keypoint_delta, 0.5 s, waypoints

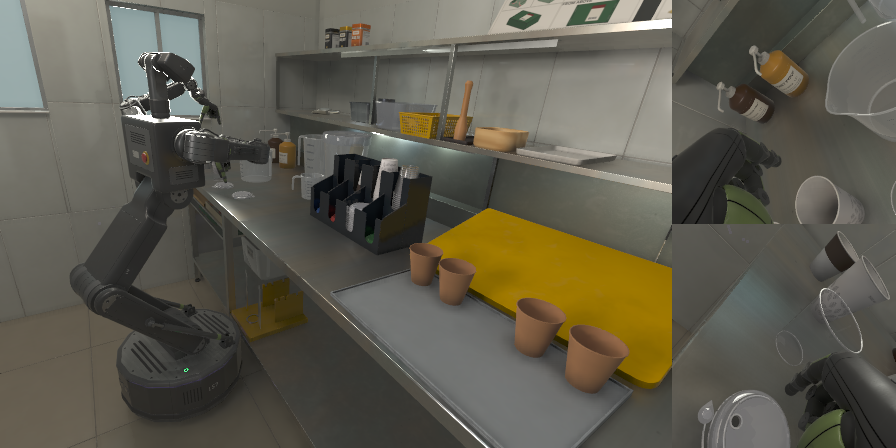R -556 469 1796, 15 98 9, -47 -1 88, 55, tips 15 -1 124, 15 95 125, 6 43 75, -10 40 66, -21 39 59. L -665 216 1982, -11 99 13, -72 1 -70, 69, tips 15 12 123, 15 -101 125, 6 -43 74, -9 -41 66, -21 -39 59. Base. Camera 512, 2 36 93, 100 -6 0

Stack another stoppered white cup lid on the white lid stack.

R504514498502500512491500494t500500500i500500500m500500500r500500500l500500500 L500500500497500497503500503t500500500i500496498m500500500r500501499l501500499 B500500500
